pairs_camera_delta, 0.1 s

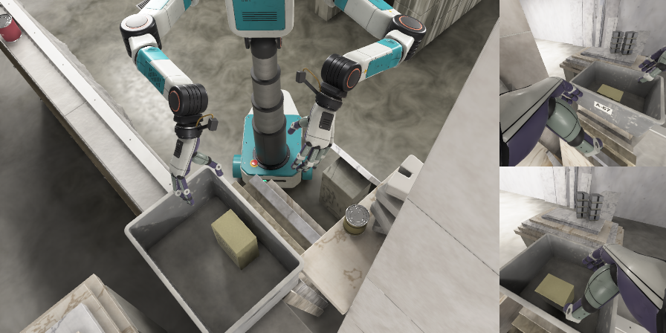R -113 49 1163, 49 66 57, -69 69 -21, 85, tips 15 -3 122, 21 98 121, 4 98 123, -13 98 120, -28 96 101. L 112 -46 1184, -49 43 75, -6 -88 47, 89, tips 15 5 122, 21 -99 120, 4 -100 123, -13 -100 120, -28 -98 100. Camera 2361, -8 -48 -87

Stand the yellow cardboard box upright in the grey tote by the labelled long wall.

R: position x=+0 y=+1 z=+0 rotation rx=+0.0 ry=+0.0 rz=+0.1 grip=+1 thumb thumb_x=+0 thumb_y=+0 thumb_z=+1 middle middle_x=+0 middle_y=+0 middle_z=+0 ring ring_x=+0 ring_y=+0 ring_z=+0 little little_x=+0 little_y=+1 little_z=+0 | L: position x=-1 y=+1 z=+0 rotation rx=+0.0 ry=+0.0 rz=+0.1 grip=+1 index index_x=+0 index_y=-1 index_z=+0 ring ring_x=+0 ring_y=-1 ring_z=+0 little little_x=+0 little_y=+0 little_z=+0
